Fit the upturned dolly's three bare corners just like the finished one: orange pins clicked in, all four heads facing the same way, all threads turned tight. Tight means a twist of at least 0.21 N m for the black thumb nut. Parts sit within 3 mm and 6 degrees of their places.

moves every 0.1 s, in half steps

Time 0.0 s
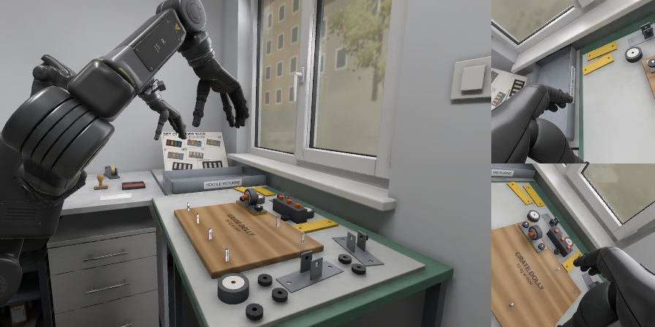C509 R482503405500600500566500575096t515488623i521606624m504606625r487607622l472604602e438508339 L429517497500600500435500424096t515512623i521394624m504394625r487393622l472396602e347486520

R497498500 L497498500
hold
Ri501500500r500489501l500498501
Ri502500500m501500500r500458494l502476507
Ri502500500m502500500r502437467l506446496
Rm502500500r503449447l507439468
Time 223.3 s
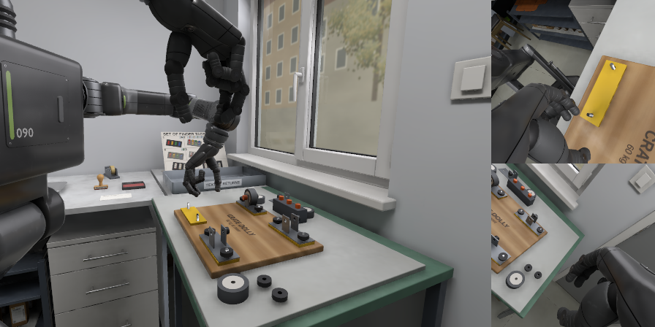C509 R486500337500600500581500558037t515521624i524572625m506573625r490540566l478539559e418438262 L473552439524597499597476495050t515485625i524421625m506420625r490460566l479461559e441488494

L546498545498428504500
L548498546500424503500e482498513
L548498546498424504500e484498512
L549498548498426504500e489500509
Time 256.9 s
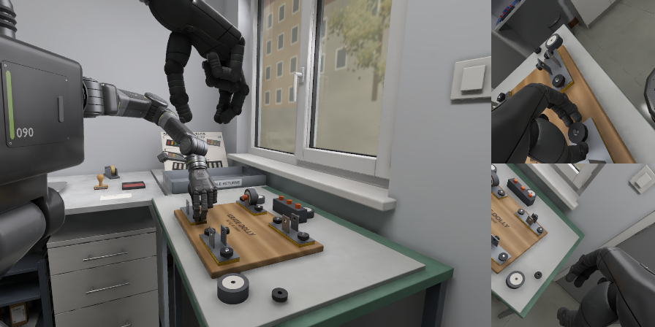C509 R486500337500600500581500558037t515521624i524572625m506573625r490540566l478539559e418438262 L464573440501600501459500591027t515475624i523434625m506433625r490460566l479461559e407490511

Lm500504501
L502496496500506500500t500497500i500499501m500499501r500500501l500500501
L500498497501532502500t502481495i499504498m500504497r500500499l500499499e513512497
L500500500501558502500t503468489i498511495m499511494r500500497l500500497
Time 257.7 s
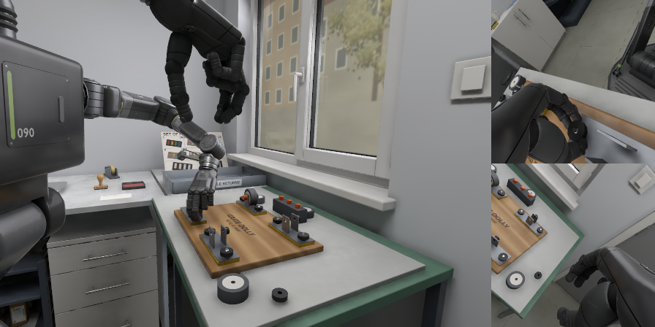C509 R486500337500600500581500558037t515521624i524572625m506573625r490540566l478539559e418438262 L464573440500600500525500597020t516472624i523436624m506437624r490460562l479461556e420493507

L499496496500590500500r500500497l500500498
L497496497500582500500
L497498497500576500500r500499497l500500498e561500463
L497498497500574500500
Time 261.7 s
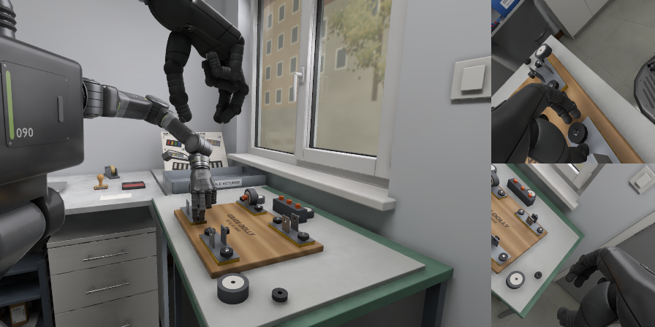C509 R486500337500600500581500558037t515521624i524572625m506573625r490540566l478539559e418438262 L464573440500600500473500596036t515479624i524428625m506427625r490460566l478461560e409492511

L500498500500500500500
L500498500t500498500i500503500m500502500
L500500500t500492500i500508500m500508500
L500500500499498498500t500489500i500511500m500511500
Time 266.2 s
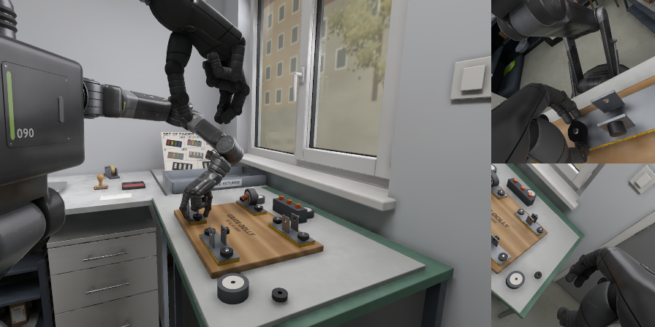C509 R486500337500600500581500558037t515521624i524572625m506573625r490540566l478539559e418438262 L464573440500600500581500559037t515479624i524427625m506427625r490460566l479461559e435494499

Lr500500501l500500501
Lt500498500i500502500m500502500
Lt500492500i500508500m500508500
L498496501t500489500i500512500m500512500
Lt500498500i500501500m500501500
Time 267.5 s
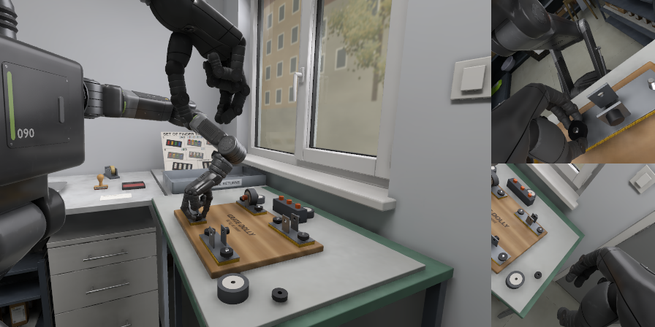C509 R487500337500600500581500558037t515521624i524572625m506573625r490540566l478539559e418439262 L464573440500600499592500538020t518471624i524435625m505438624r490460560l479460554e439494496

L496496501502568499500
L496496501500568500500t499467486m501512495r500499498l500499498
L495498504501566502500
L495498507501544502500t493468486i497518494e521492479
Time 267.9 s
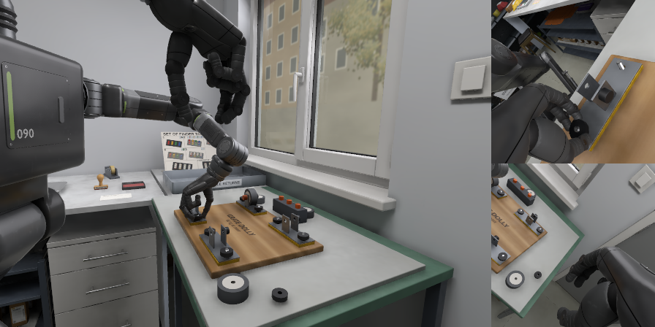C509 R487500337500600500581500558037t515521624i524572625m506573625r490540566l478539559e418439262 L464573439500600499600500494017t525469624i525435625m505440623r491459558l479459552e446494490

Lt491469486m501510495r499499499l500499499e508490493
L497498508500506500500
Lt489469486r499499499
Lt488468486r500499499
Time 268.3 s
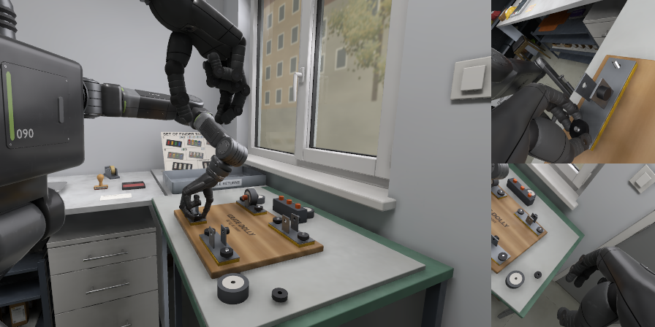C509 R487500337500600500581500558037t515521624i524572625m506573625r490540566l478539559e418439262 L464573439500600499600500491017t524469624i525435625m505440623r490458557l478458551e447493489

Lt495476491i497514496m501507497
Lt496492498i499505499m500502499
Lt500501500i500499500m500499500r500501501
hold
Lt499501500i500498500m500498500
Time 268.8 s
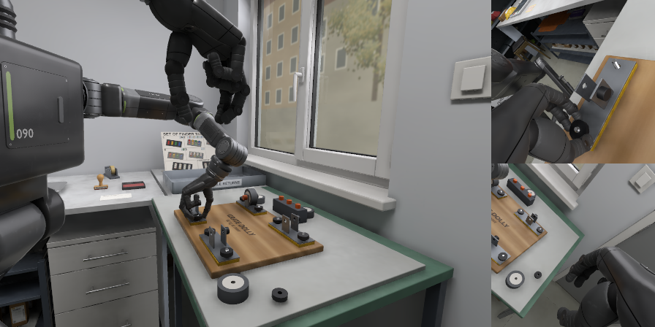C509 R487500337500600500581500558037t515521624i524572625m506573625r490540566l478539559e418439262 L464573439500600499600500491020t526471624i524433625m504440624r490459557l478458551e447493489

L498498507t499502500i500498500m500497500
Lt497506500i500494500m501492501r500500501l500501501
Lt493509500i500494500m501488501r500501504
Lt492506500i500497500m502490501l501502505
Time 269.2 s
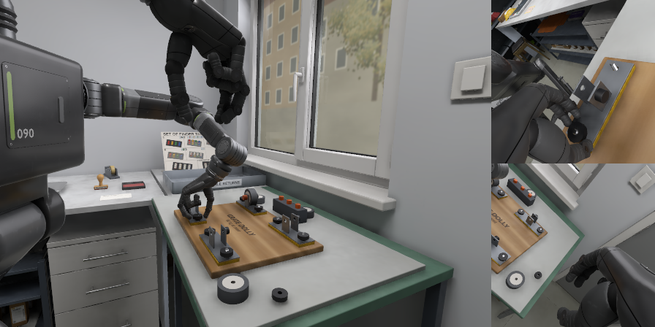C509 R486500337500600500581500558037t515521624i524572625m506573625r490540566l478539559e418439262 L464573440500600499600500490035t521478624i524427625m505429625r490460559l478459552e447492489

Lm502495500r500501506l501501504
Lt496500500i499500500m501500500r500500505
Ll500500502
Lr500500502
Ll500500502
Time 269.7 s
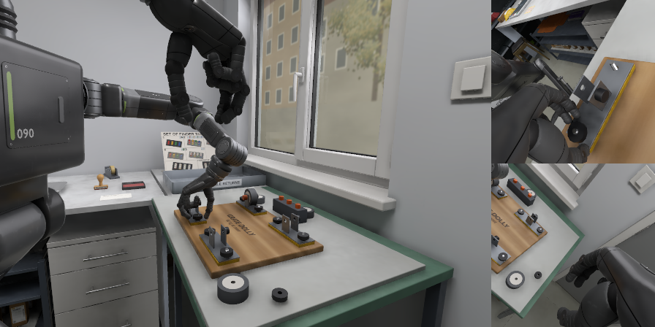C509 R487500337500600500581500558037t515521624i524572625m506573625r490540566l478539559e418439262 L464573440500600499600500490037t516479624i523427625m506428625r490460566l478461558e447492489

Lr500500501l500500502
L497496500t499501500i500499500m500498500
L499482498
L502468496500496500500l501500501
L513464481500484500500
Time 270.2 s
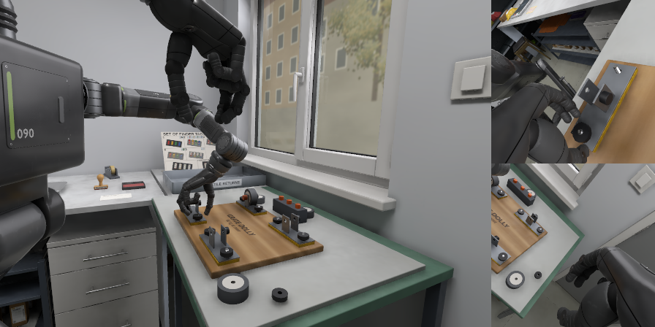C509 R487500337500600500581500558037t515521624i524572625m506573625r490540566l478539559e418439262 L464569439500600499600500492039t515480624i524426625m506426625r490460566l479461559e447491489

L523466462500470500500
L540466439500454500500
L553462420500440500500
L564466408500432500500e534492460
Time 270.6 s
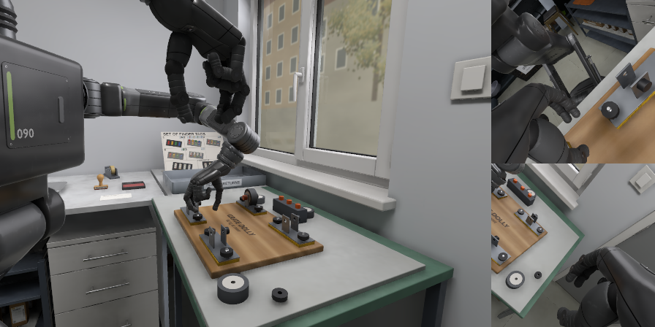C509 R487500337500600500581500558037t515521624i524572625m506573625r490540566l478539559e418439262 L473561426500600500596500528040t515480624i524426625m506426625r490460566l479461559e451490485

L567474403500430500500e534492457
L568482399500428500500e532498457
L567490397500428500500e530506455
L567496400499428498500e529504454
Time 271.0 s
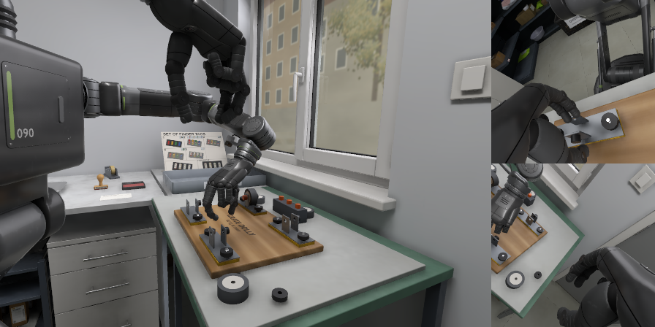C509 R487500337500600500581500558037t515521624i524572625m506573625r490540566l478539559e418438262 L487558405499600501570500571040t515480624i523426625m506426625r490460566l479461559e458490475

L568500399499428498500e526502454
L567500400499428498500e526500451
L567500397500428497500e527494445
L570504397500426497500e526492441
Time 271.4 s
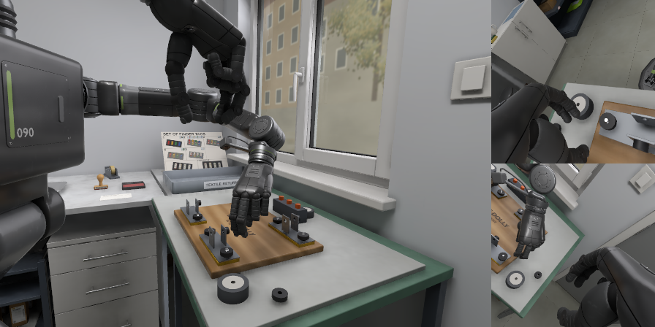C509 R487500337500600500581500558037t515521624i524572625m506573625r490540566l478539559e418438262 L502559383499600501526500597040t515480624i523426625m506426625r490460566l479461559e463490464

L567512400500428497500e525490434
L564520408500432497500e524484424
L556524418499440496500e520482422
L543522437499452496500
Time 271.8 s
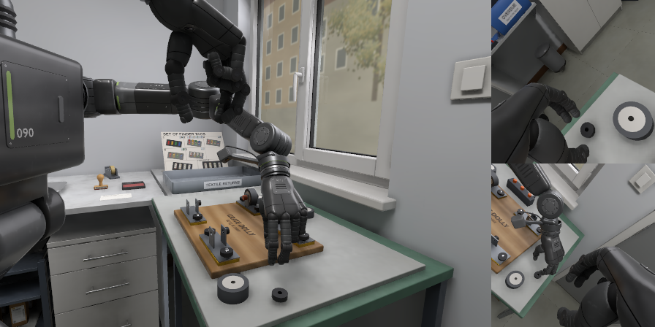C509 R487500337500600500581500558037t515521624i524572625m506573625r490540566l478539559e418438262 L514563364499600500480500598040t515480624i523426625m506426625r490460566l479461559e468487448

L527518458499466498500
L516508481499482498500
hold
hold
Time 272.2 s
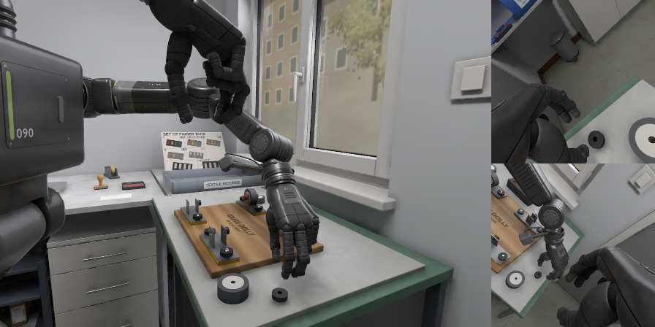C509 R487500337500600500581500558037t515521624i524572625m506573625r490540566l478539559e418438262 L517565360499600500468500595040t515480624i523426625m506426625r490460566l479461559e469486441

hold
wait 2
L497498503
hold
hold
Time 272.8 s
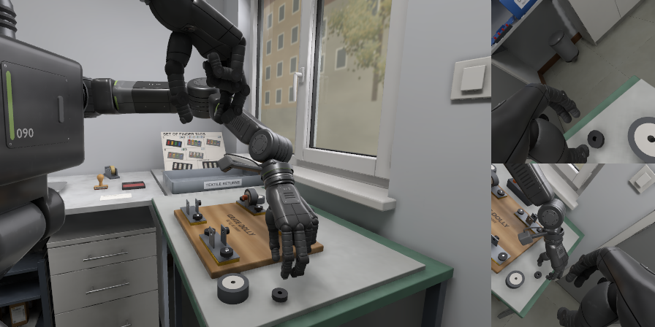C509 R487500337500600500581500558037t515521624i524572625m506573625r490540566l478539559e418438262 L517565360500600500469500595040t515480624i523426625m506426625r490460566l479461559e469486442

hold
L497518503
L495540504502500499500
L494554502
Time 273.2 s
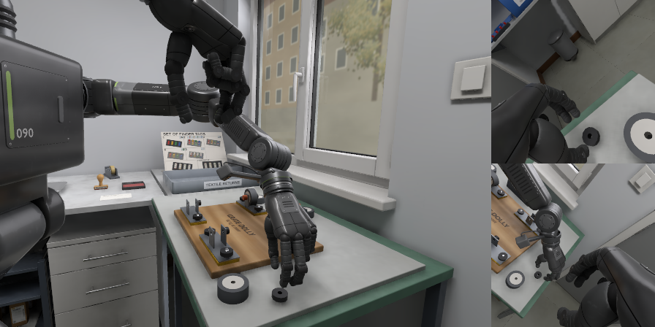C509 R487500337500600500581500558037t515521624i524572625m506573625r490540566l478539559e418438262 L517570361500600500469500595040t515480624i523426625m506426625r490460566l479461559e470489441

L496550501
L496544501e499530490
L500534503e499522490
L500520503
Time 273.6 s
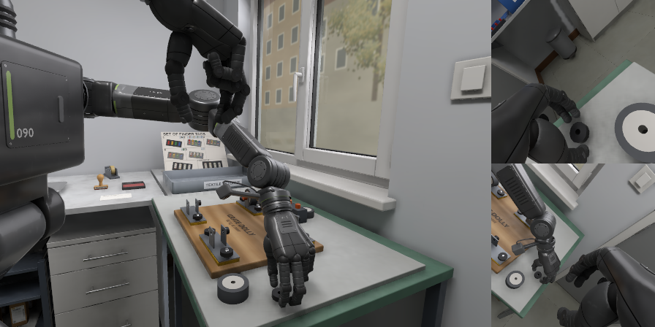C509 R487500337500600500581500558037t515521624i524572625m506573625r490540566l478539559e418438262 L517579361500600500469500595040t515480624i523426625m506426625r490460566l479461559e469495439

hold
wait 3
Lt500498500i500502500m500502500
Lt500496500i500504500m500504500
Li500504500
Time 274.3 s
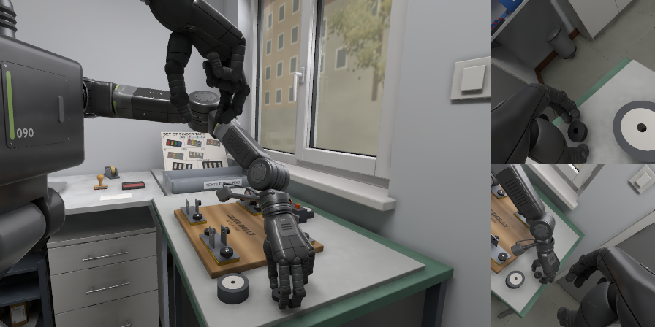C509 R487500337500600500581500558037t515521624i524572625m506573625r490540566l478539559e418438262 L517580361500600500469500595036t515479624i523428625m506427625r490460566l479461559e469496439

Lt500496500i500504500m500504500
Lt500497500i500504500m500504500
Lt500497500i500504500m500504500
Lt500497500i500504500m500504500
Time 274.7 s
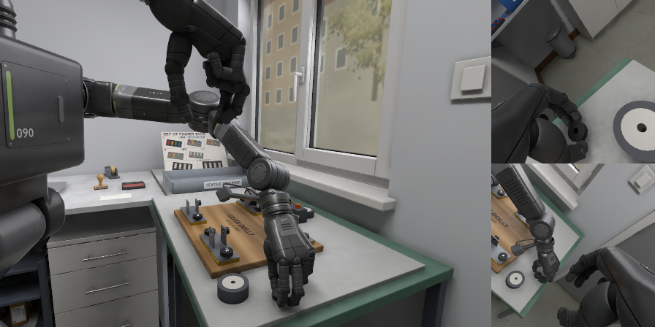C509 R487500337500600500581500558037t515521624i524572625m506573625r490540566l478539559e418438262 L517580361500600500469500595027t515475624i523433625m506432625r490460566l479461559e469496439

Lt500497500i500504500m500504500
Lt500501500i500499500m500504500
Li500499500m500504500
Lt500496500i500502500m501500500
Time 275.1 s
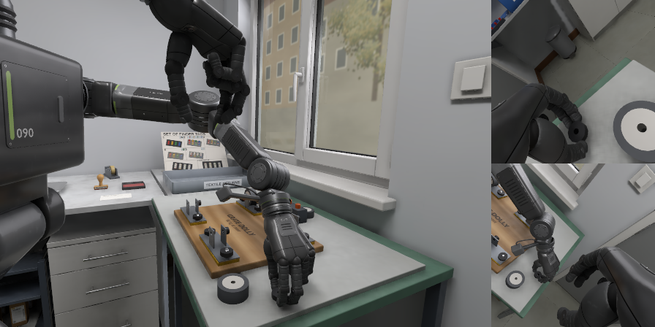C509 R487500337500600500581500558037t515521624i524572625m506573625r490540566l478539559e418438262 L517580361500600500469500595026t515475624i524434625m506436625r490460566l479461559e469496439

Lt501489498i499506499m500502499r500499498l500500498
Lt501488498r500500497
Lt501492498l500500497
L498496501t501491497i500506498m500504498r500500497
